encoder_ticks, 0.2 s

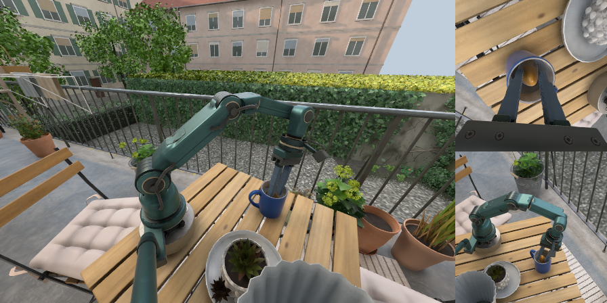R joints 2 47 60 -6 88 -94, 313 -75 787, -26 -10 -96, -96 -4 27, 26. Camera 38 -318 1129, 37 78 -51, 91 -43 0
2068,2584,2731,1976,3047,979,26

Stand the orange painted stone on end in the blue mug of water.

2058,2650,2616,1968,3153,985,20
